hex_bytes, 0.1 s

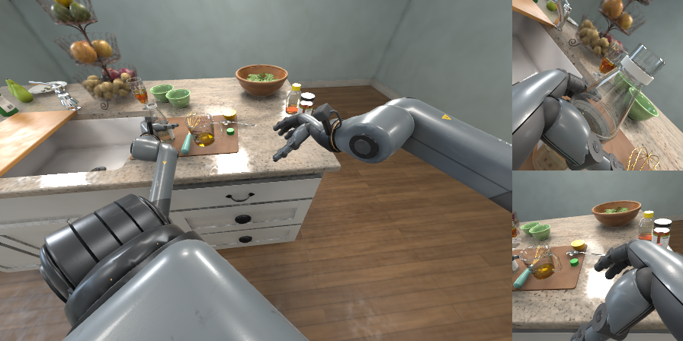R 61 279 362, -69 71 16, 14 -8 99, 88, tips 17 -6 124, 28 99 125, 6 99 125, -17 99 121. L -387 395 639, 34 27 90, 94 -1 -35, 86, tips 17 5 123, 28 -97 125, 6 -98 125, -17 -98 121. Camera 477, 0 73 68, 100 0 0

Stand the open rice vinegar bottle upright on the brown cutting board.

80080080080080080015B80080080080080080080080080080080080080D8027D5800800800171800800800800800800800800800800800800
